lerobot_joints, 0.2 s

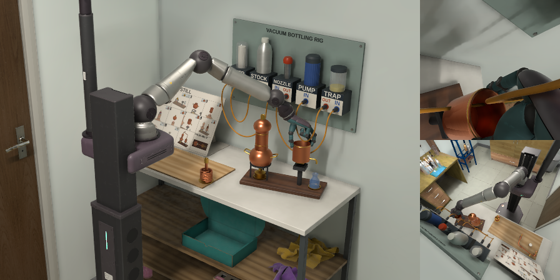R joints 4 69 -51 68 -125 -26 154, 633 -385 211, -15 -19 -97, 80 -60 0, 72, tips 15 7 125, 24 96 127, 6 92 126, -10 42 56, -22 42 50. Torso joints 844. Base. Camera -1631 -1690 1354, 72 57 -40, 63 -78 1
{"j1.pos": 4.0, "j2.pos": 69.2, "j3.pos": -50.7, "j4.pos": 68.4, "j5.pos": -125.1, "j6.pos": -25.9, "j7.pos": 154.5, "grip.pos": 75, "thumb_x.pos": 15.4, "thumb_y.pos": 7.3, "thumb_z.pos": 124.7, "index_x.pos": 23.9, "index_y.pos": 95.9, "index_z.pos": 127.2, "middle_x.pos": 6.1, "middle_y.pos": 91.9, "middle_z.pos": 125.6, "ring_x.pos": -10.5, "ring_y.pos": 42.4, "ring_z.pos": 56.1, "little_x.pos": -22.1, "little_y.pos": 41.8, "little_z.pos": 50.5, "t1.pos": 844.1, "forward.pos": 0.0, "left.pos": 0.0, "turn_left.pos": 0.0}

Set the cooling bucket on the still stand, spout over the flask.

{"j1.pos": 5.0, "j2.pos": 68.7, "j3.pos": -49.3, "j4.pos": 68.8, "j5.pos": -124.0, "j6.pos": -25.1, "j7.pos": 153.6, "grip.pos": 59, "thumb_x.pos": 16.6, "thumb_y.pos": 36.7, "thumb_z.pos": 120.7, "index_x.pos": 21.9, "index_y.pos": 88.9, "index_z.pos": 128.2, "middle_x.pos": 6.1, "middle_y.pos": 75.9, "middle_z.pos": 123.6, "ring_x.pos": -10.7, "ring_y.pos": 42.6, "ring_z.pos": 56.0, "little_x.pos": -21.7, "little_y.pos": 41.8, "little_z.pos": 50.3, "t1.pos": 844.1, "forward.pos": -0.1, "left.pos": 0.1, "turn_left.pos": 0.0}
